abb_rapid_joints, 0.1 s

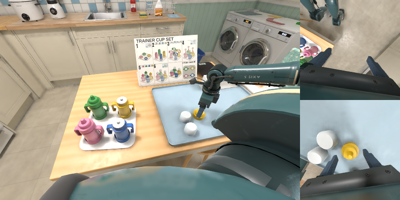R joints 55 97 -80 112 -95 67 -12, 304 -476 58, -1 1 -100, 47 -88 -1, 77. L joints 22 109 13 124 -54 108 -142, 262 361 372, 0 0 -100, 0 100 0, 110. Torso joints 349. Base. Head -32 45. Camera 98 -43 530, 60 -37 -71, -53 -85 0
T_ROB_R: MoveAbsJ [55.4,96.9,-79.5,112.1,-94.7,66.6,-11.6], vmax, fine, tool0;
T_ROB_R: g_MoveTo 77.3;
T_ROB_L: MoveAbsJ [22.0,108.5,13.1,123.7,-54.1,107.8,-142.0], vmax, fine, tool0;
T_ROB_L: g_MoveTo 110.0;
Set_torso [349.3];
Set_base [0.0,0.0,0.0];
Set_head [-31.8,45.1];

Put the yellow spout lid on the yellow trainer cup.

T_ROB_R: MoveAbsJ [52.8,94.4,-81.8,109.9,-97.0,62.0,-10.8], vmax, fine, tool0;
T_ROB_L: MoveAbsJ [22.1,108.4,13.0,123.7,-54.2,107.9,-142.0], vmax, fine, tool0;
Set_base [0.1,0.1,0.0];
